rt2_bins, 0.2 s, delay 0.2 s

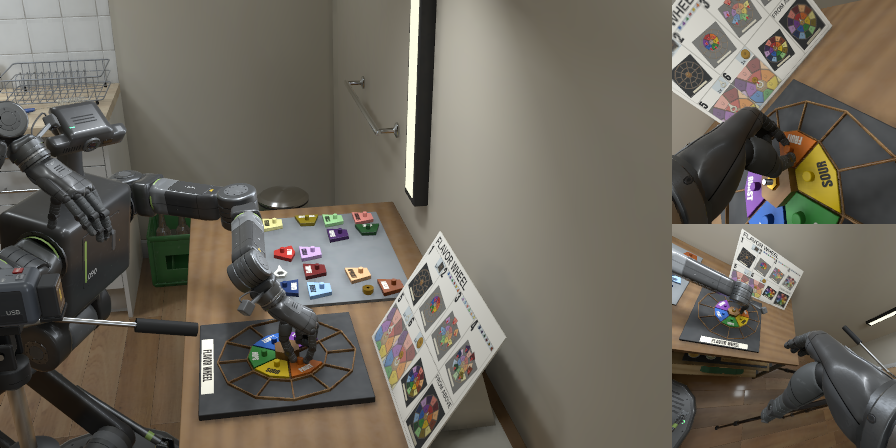R 266 -276 394, -1 1 -100, 100 0 -1, 96, tips 15 -12 123, 21 106 124, 4 106 125, -13 107 122, -28 104 102. L 624 -93 43, 0 0 -100, -99 -12 0, 4, tips 16 -33 124, 16 -60 125, 7 -45 63, -10 -43 55, -22 -42 51. Base. Camera 1082 -1360 997, -26 87 -43, 96 28 -1

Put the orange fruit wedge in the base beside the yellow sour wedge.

0 128 128 128 128 128 128 0 128 128 128 128 128 128 128 128 128 128 128 128 128 128 128 129 128 131 128 128 128 236 128 128 128 128 128 128 128 128 128 128 128 128 128 128 128 128 128 128
